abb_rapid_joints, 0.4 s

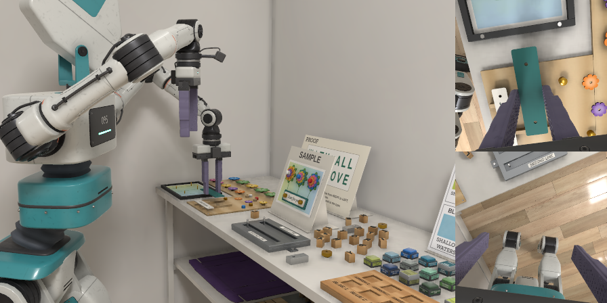R joints 122 6 -83 82 -59 103 -99, 371 31 304, 0 0 -100, 0 -100 0, 128. L joints -25 127 -2 109 118 -53 137, 387 433 43, 1 -1 -100, 86 50 0, 35. Torso joints 297. Base. Camera 583 -1291 448, -8 99 -15, 100 8 0
T_ROB_R: MoveAbsJ [122.5,5.9,-83.4,81.5,-58.6,103.1,-98.6], vmax, fine, tool0;
T_ROB_R: g_MoveTo 128.0;
T_ROB_L: MoveAbsJ [-24.8,126.7,-2.2,108.8,117.7,-52.8,137.2], vmax, fine, tool0;
T_ROB_L: g_MoveTo 35.2;
Set_torso [296.8];
Set_base [0.0,0.0,0.0];

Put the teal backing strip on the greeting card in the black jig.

T_ROB_R: MoveAbsJ [122.5,5.9,-83.4,81.6,-58.6,103.1,-98.6], vmax, fine, tool0;
T_ROB_L: MoveAbsJ [-1.5,122.6,-29.0,110.7,116.0,-53.6,124.0], vmax, fine, tool0;
T_ROB_L: g_MoveTo 30.4;
